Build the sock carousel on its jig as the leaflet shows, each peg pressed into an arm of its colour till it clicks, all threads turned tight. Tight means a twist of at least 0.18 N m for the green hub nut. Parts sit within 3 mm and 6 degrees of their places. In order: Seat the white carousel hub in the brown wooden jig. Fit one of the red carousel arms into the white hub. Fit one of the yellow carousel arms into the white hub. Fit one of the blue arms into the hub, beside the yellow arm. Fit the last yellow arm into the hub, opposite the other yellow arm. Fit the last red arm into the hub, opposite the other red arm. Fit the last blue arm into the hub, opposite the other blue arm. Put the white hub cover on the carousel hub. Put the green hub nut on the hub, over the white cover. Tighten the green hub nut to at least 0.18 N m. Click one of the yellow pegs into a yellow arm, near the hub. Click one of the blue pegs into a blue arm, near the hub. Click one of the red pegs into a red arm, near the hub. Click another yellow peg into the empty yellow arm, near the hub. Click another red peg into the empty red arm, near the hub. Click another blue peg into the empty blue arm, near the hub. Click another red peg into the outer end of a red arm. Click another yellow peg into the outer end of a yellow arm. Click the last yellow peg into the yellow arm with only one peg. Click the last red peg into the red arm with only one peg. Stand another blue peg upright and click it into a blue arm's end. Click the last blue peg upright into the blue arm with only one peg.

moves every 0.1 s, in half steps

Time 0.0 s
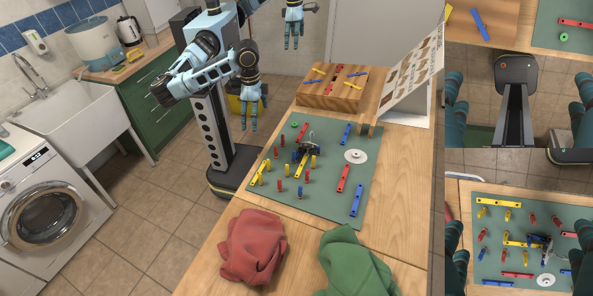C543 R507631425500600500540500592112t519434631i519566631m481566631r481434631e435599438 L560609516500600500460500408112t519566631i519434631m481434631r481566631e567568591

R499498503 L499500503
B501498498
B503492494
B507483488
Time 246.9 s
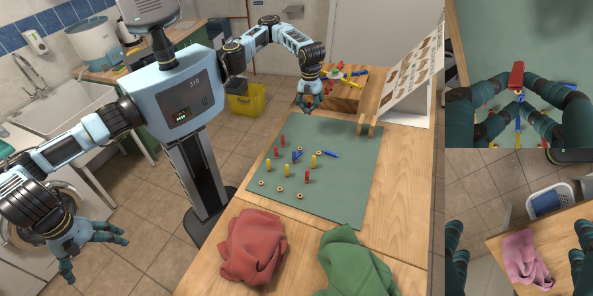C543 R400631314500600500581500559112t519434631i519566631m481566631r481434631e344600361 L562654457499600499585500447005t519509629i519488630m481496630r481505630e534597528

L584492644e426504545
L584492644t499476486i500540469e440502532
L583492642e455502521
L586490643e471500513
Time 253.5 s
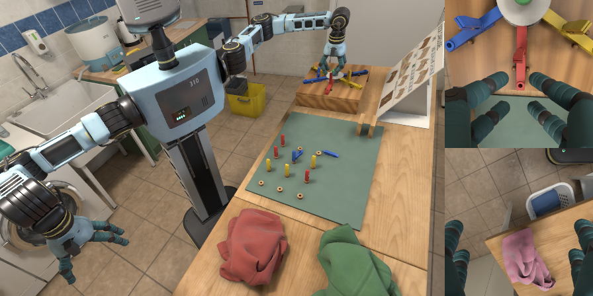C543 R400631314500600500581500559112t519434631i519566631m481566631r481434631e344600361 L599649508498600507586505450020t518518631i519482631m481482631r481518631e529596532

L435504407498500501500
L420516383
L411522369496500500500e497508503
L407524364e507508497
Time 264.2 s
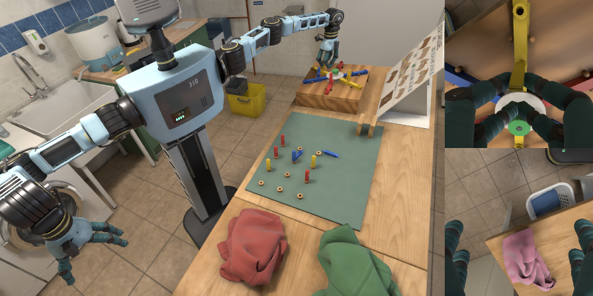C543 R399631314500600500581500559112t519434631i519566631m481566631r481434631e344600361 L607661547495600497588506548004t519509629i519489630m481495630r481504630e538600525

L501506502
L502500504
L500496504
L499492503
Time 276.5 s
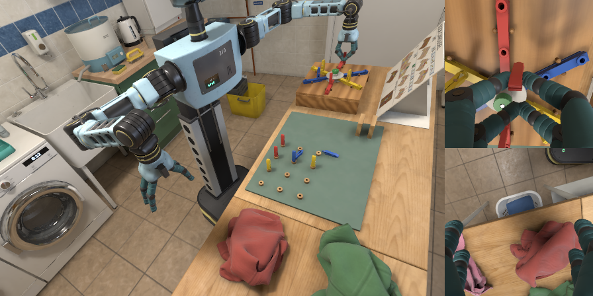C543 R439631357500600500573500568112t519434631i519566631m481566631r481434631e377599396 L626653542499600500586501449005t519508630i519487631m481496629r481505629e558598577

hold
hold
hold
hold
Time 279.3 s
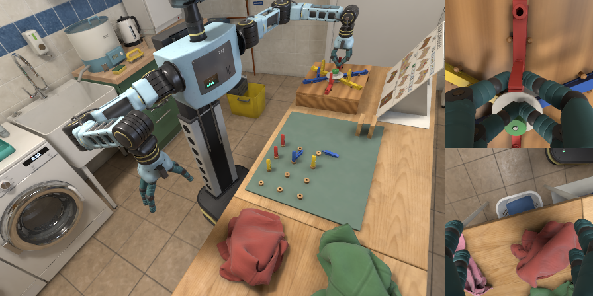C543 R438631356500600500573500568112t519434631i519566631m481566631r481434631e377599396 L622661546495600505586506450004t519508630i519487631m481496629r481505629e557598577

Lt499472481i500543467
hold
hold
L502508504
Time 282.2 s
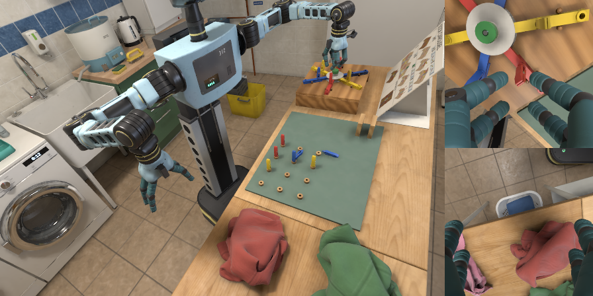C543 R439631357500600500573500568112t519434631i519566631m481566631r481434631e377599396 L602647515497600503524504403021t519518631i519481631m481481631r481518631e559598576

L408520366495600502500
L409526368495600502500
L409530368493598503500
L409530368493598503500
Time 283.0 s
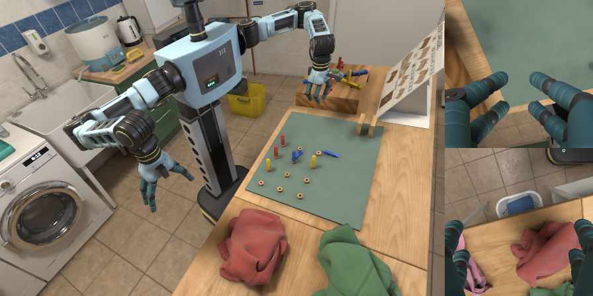C543 R439631356500600500573500568112t519434631i519566631m481566631r481434631e377599396 L572656469499600502420500440021t519518631i519481631m481481631r481519631e578597547

L409532368494598501500
L409530368495598502500
L409532368496598502500e501512348
L409530368496598500500e486508344
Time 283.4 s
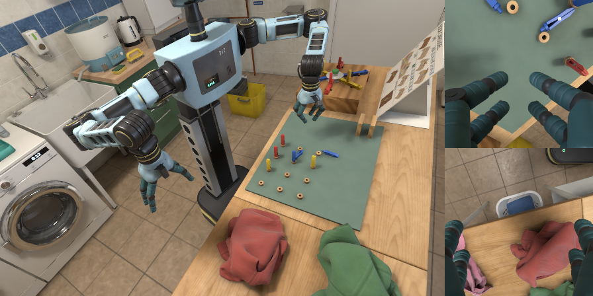C543 R439631356500600500573500568112t519434631i519566631m481566631r481434631e377599396 L557662447499600502400499493021t519518631i519481631m481481631r481519631e581599522

L410532370496598500500
L417530382496590500500
L429530398496576500500
L450536430496554500500
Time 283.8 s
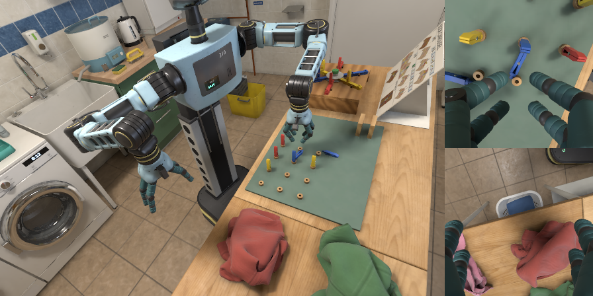C543 R438631356500600500573500568112t519434631i519566631m481566631r481434631e377600396 L544667427500600502409499542021t519518631i519481631m481481631r481519631e575601497

L471540461496532500500
L488530483
L497518497
L498506501
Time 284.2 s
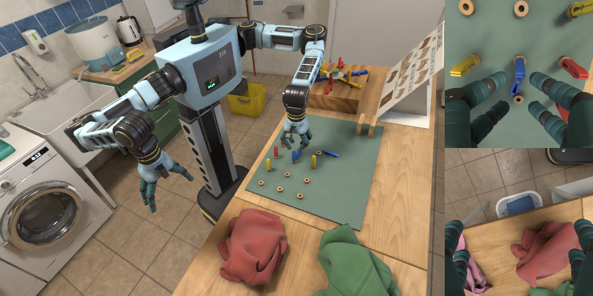C543 R438631356500600500573500568112t519434631i519566631m481566631r481434631e377600396 L541672423500600501414500551021t519518631i519481631m481481631r481519631e572604492

hold
hold
Re498486501 L501516506498502501500e498500501
L502532508498504501500t500496500i500505500m500505500r500496500
L502544510
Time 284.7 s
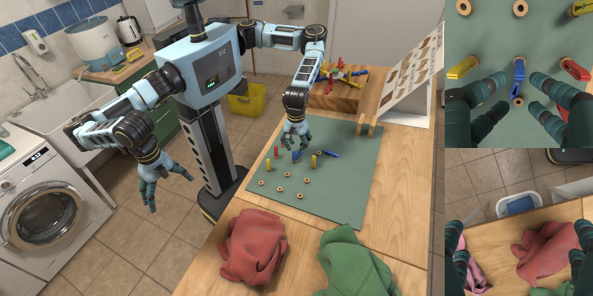C543 R438631356500600500573500568112t519434631i519566631m481566631r481434631e377599396 L541674423500600500414500552019t519518631i519482631m481482631r481518631e572604492

L502546508500502500500t500496500r500496500
L502532504t500496500i500505500m500505500r500496500
Lt500496500m500505500r500496500
Lt500496500i500505500r500496500
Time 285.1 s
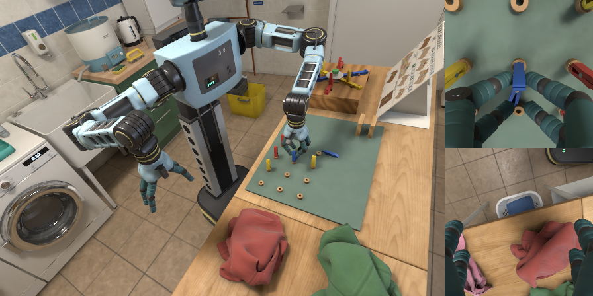C543 R438631356500600500573500568112t519434631i519566631m481566631r481434631e377599397 L542680424500600500415499553010t519513631i519487631m481488631r481513631e572607492

Lt500501500i500499500m500505500r500496500
Lm500505500r500496500
Lm500505500r500496500
Lr500496500
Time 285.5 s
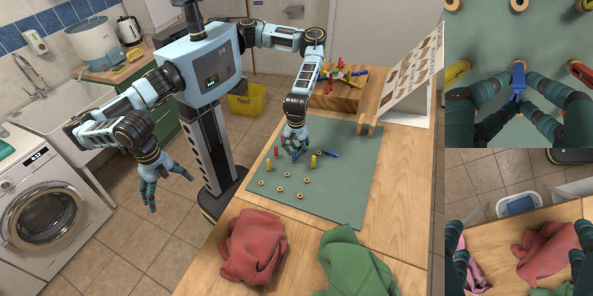C543 R438631356500600500573500568112t519434631i519566631m481566631r481434631e377599397 L542680424500600500415500553011t519514631i519486631m481494631r481509631e572607492

Lr500496500
Lt500494498i500510496m500509496r500492496
L500498504t500482492i500527486m500525484r500476485
Lt500497499i500505498m500506497r500494498
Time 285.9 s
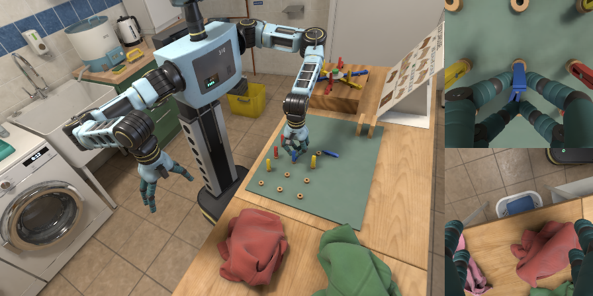C543 R438631356500600500573500568112t519434631i519566631m481566631r481434631e377599397 L542680424500600500415500553008t519512631i519488630m481495631r481507631e572607492

L502498505t500487494i500520490m500522487r500479488
Lt500477486i500534477m500535473r500465474
Lt500473483i500540470m500540466r500460467
L499500503m500539466
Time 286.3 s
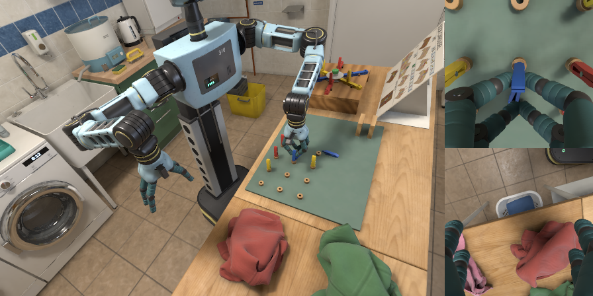C543 R438631356500600500573500568112t519434631i519566631m481566631r481434631e377599397 L542680424500600500415500553005t519510629i519489630m481496630r481505630e572607492

hold
hold
L500476504
L503452507500498500500
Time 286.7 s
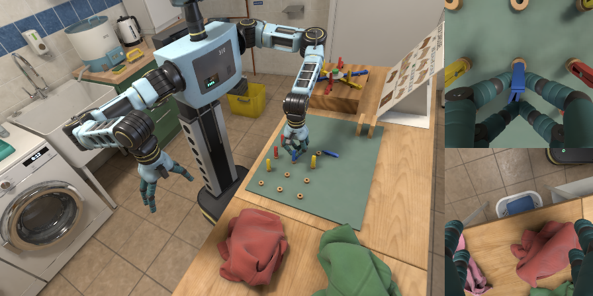C543 R438631356500600500573500568112t519434631i519566631m481566631r481434631e377599397 L542680424500600500415500552005t519510629i519489630m481496630r481505630e572606492

L515436519500490500500
L531436539500480500500
L557442571500462500500
L580448598500446500500
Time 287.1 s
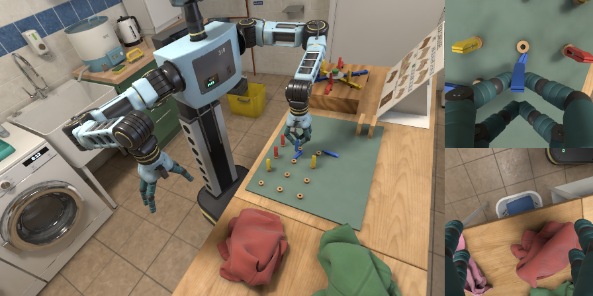C543 R438631356500600500573500568112t519434631i519566631m481566631r481434631e377599397 L546669429500600499410500543005t519510629i519489630m481496630r481505630e576601500

L595452617501434502500
L602454627503430501500
L603454629503428501500
L604454631502426499500
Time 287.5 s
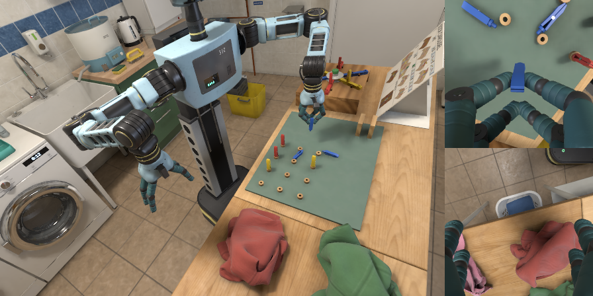C543 R438631357500600500573500568112t519434631i519566631m481566631r481434631e377599397 L563661449500600499400500505005t519510629i519489630m481496630r481505630e581598524

L604454631502426499500
L604454631503426501500
L606454630503426501500
L606454630503426501500t500475485i500540469
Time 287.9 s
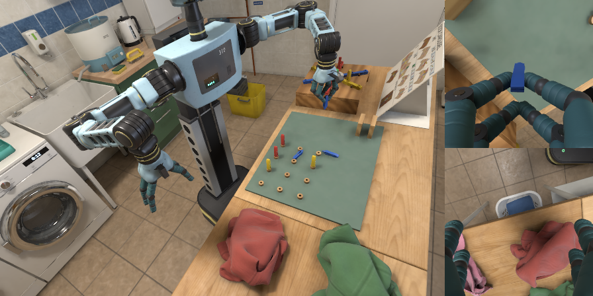C543 R438631357500600500573500568112t519434631i519566631m481566631r481434631e377599397 L579654468500600499405499468005t519510629i519489630m481496630r481505630e577596548

L606454630502428499500
L604454631502428499500
L604454631502426499500
L604454631503426501500
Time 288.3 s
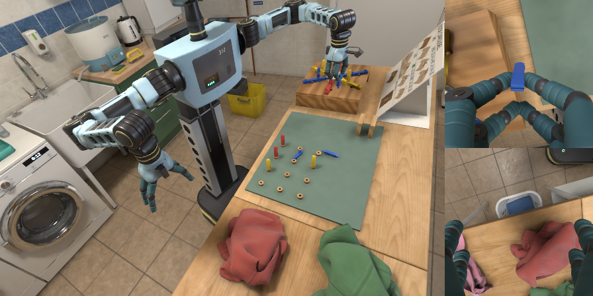C543 R439631357500600500573500568112t519434631i519566631m481566631r481434631e377599396 L599645493500600498431499427005t519510629i519489630m481496630r481505630e569596564

L606456630503426501500
L605460628504428498500
L597480621504432498500
L585508608504438498500
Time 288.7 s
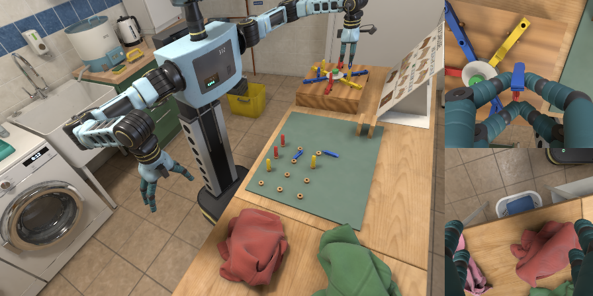C543 R439631357500600500573500568112t519434631i519566631m481566631r481434631e377599396 L617639514500600499467499406005t519510629i519489630m481496630r481505630e565596569

L574548594502448499500
L560580578502456499500
L543588555501470497500
L525576535501482497500
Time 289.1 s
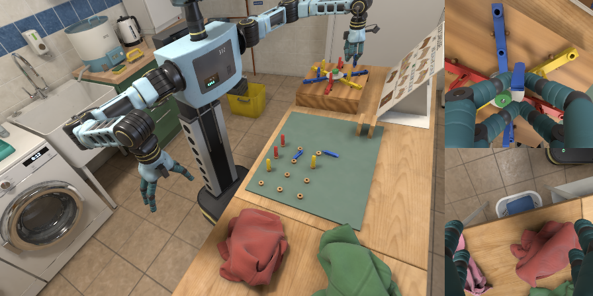C543 R439631357500600500573500568112t519434631i519566631m481566631r481434631e377599396 L628649527499600499494499400005t519510629i519489630m481496630r481505630e565597570

L510548517t500476486i500540468
hold
hold
hold
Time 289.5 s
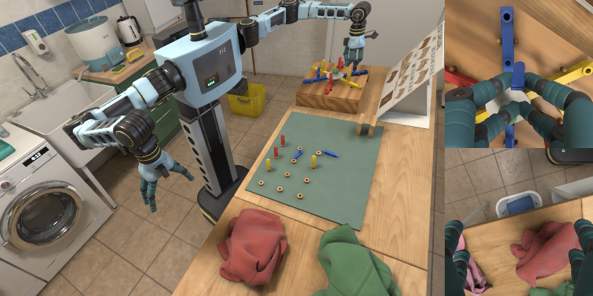C543 R439631357500600500573500568112t519434631i519566631m481566631r481434631e377599396 L629655529500600499497499400005t519510629i519489630m481496630r481505630e565597570

hold
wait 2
L497500499
hold
hold
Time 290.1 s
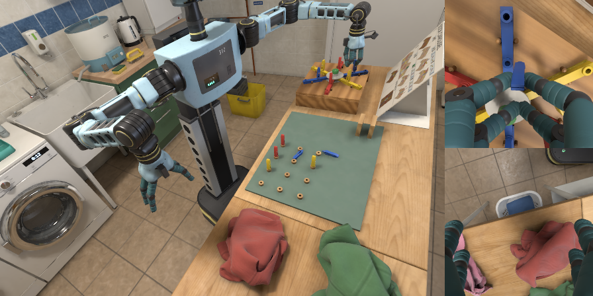C543 R439631357500600500573500568112t519434631i519566631m481566631r481434631e377599396 L629656529500600500497500400005t519510629i519489630m481496630r481505630e564597570

hold
L499500507503500501500
L499500516505500502500
L498500521508500503500
L497502521508500503500
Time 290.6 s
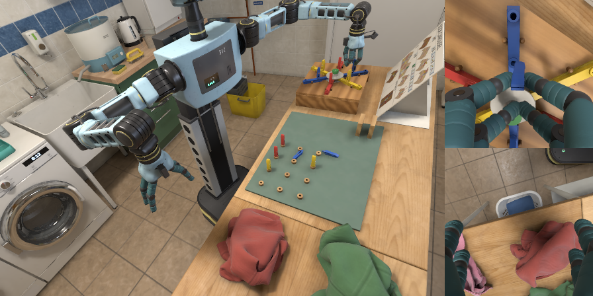C543 R439631357500600500573500568112t519434631i519566631m481566631r481434631e377599396 L629656531499600503497503400005t519510629i519489630m481496630r481505630e565597570

L499502516506500504500
L498504510
L500504504503500501500
L499506503
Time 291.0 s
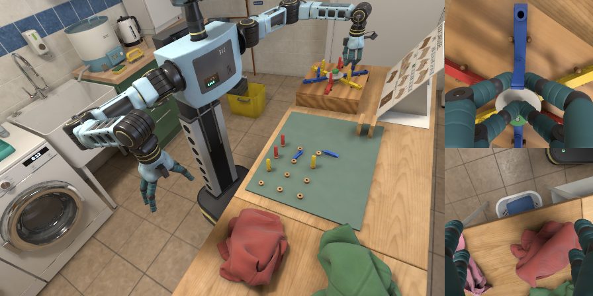C543 R439631357500600500573500568112t519434631i519566631m481566631r481434631e377599396 L629657533497600505497505400005t519510629i519489630m481496630r481505630e565597569

L498508501
L496514502
L498518501t500476487i500540467
L498520501
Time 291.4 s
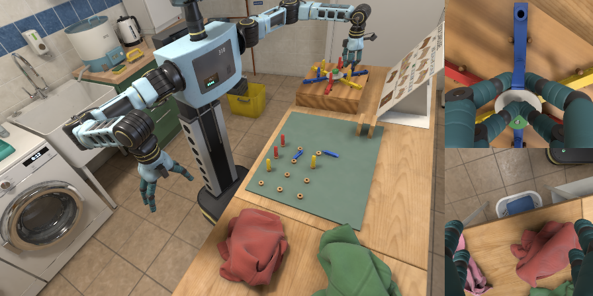C543 R438631357500600500573500568112t519434631i519566631m481566631r481434631e377599396 L629658533498600505497505400005t519510629i519489630m481496630r481505630e565597569

L499524503
L499526503
L502524504
Lt500474484i500539471
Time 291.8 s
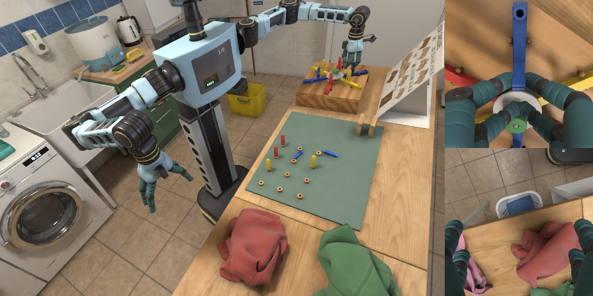C543 R438631356500600500573500568112t519434631i519566631m481566631r481434631e377598396 L629660533499600505497505400005t519510629i519489630m481496630r481505630e565597569

hold
hold
L502508504
L500500504
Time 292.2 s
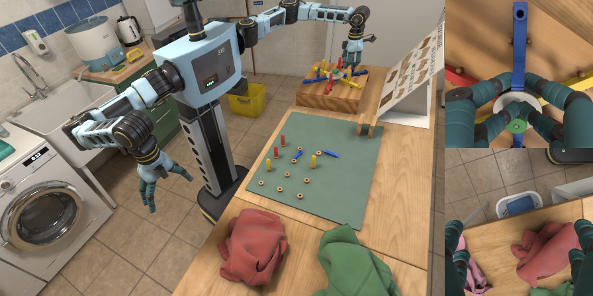C543 R438631356500600500573500568112t519434631i519566631m481566631r481434631e377599396 L629660533499600505497505400005t519510629i519489630m481496630r481505630e565597569

L500496504
L499492503
hold
hold
